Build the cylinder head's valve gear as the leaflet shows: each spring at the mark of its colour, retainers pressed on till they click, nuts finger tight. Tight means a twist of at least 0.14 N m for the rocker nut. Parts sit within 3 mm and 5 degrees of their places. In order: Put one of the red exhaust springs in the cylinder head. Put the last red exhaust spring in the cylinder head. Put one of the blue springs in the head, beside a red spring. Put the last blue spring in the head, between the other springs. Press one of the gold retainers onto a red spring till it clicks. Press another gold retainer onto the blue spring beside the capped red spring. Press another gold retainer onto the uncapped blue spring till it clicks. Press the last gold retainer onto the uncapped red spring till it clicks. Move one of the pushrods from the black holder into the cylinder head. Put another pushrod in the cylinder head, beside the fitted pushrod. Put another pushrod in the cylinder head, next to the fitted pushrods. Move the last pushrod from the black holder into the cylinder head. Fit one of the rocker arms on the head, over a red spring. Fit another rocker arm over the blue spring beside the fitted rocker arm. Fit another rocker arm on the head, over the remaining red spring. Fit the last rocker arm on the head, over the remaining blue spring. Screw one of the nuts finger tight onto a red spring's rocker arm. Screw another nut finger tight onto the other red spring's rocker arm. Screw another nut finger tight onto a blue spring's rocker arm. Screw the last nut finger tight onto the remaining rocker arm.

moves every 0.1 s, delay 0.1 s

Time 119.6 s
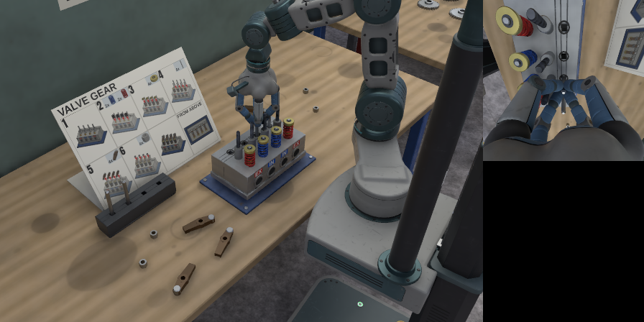C541 R512708529500600500497500600008t500486657i514500658m500513658r487500658e574613509

Rt500495500
Rt500497500i504500500m500504500r496500500
Rr497500500
Rm500502501
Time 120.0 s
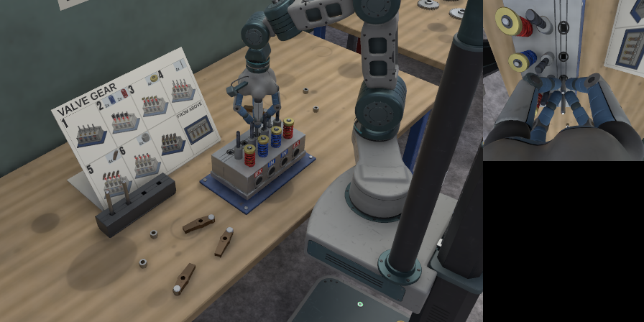C541 R512708529500600500497500600018t500481657i519500657m500519657r481500657e574613509

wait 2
R500492500
R500484500t500499501
R501479500
R499477499
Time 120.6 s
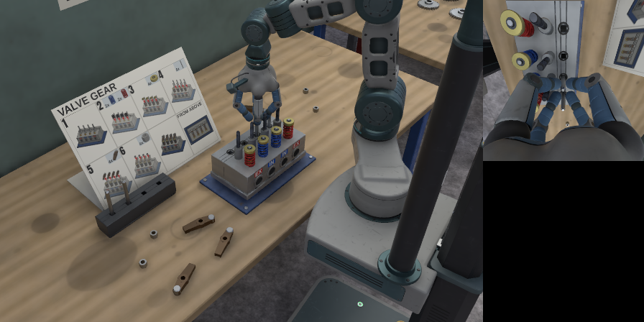C541 R512705529500600500497500600019t500481657i519500657m500519658r481500657e575612508

R495477497
R488478493
R476482485
R464485477
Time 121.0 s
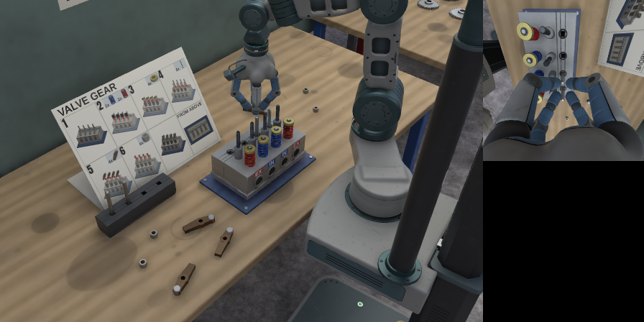C541 R509695527500600500496500600020t500480658i519500657m500519658r481500657e577612507

R457489473
R456493472
R456495471
R455496471
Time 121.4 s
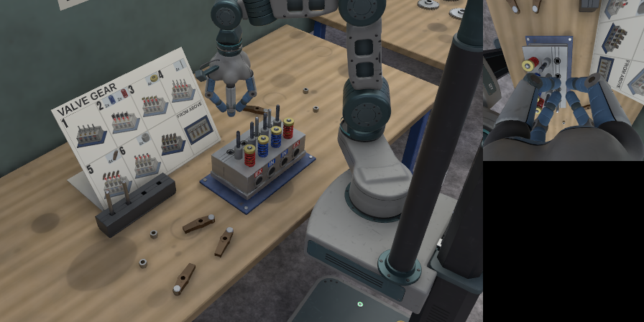C541 R492690516500600500497500600020t500480658i519500657m500519658r481500657e563613506

R454498471
R455500471
R455502471
R456503471
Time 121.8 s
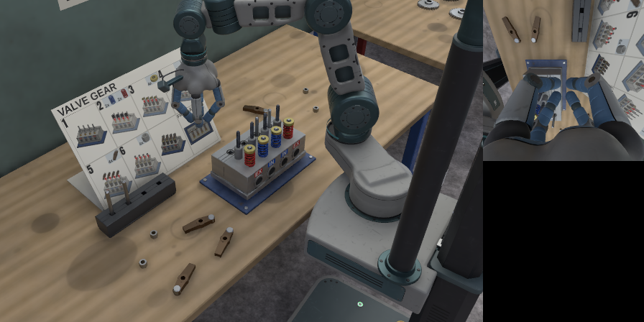C541 R470689502501600500497500600020t500480658i519500657m500519658r481500657e539617501

R455504471e458516487
R455505471
R456508472
R456511472
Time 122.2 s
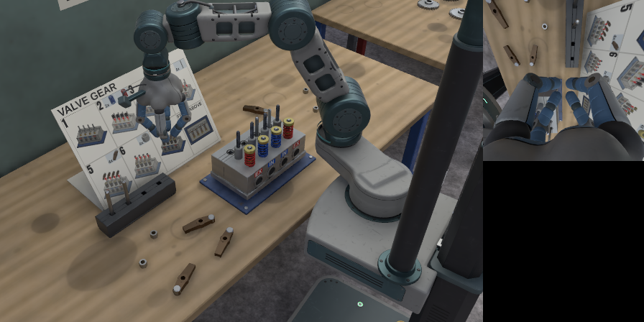C541 R453690491501600500497500600020t500480658i519500657m500519658r481500657e525622496

R458514473
R463516476
R470518481
R479519487
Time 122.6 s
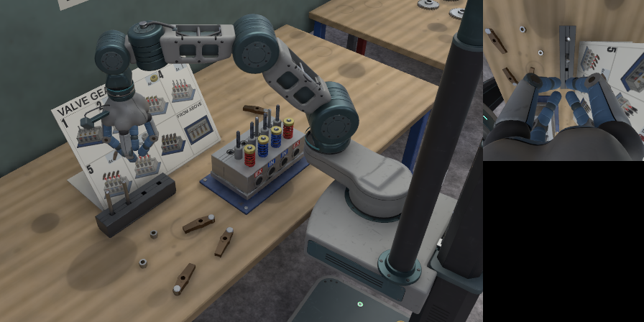C541 R435696479501600500497500600020t500480658i519500657m500519658r481500657e507631488

R488517493
R495512497
R499507499
hold
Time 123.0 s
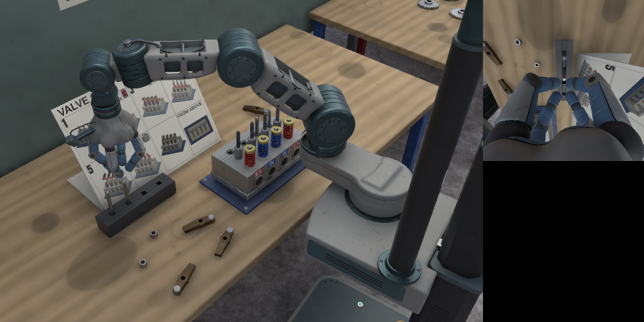C541 R429704475500600500497500600020t500480658i519500657m500519658r481500657e500636484

hold
hold
hold
R500509501
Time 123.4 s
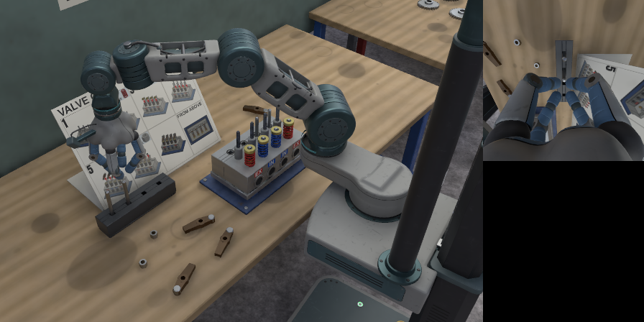C541 R429704475500600500497500600020t500480658i519500657m500519658r481500657e501635484

R500518502
R500523502
R500523502
R500519501
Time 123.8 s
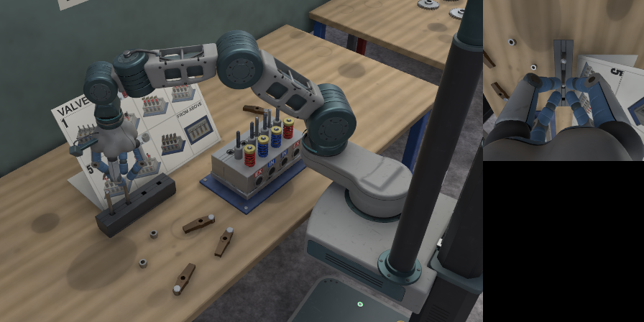C541 R429711476500600500497500600020t500480658i519500657m500519658r481500657e500637485

R500513500e499507502
R500506500
hold
hold
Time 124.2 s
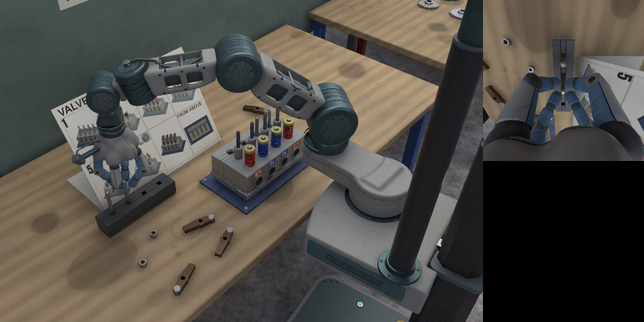C541 R429716476500600500497500600020t500480658i519500657m500519658r481500657e499639485

R501500500
hold
Rt500506500i495500500m500495500r504500500
hold
Rt500506500m500494500
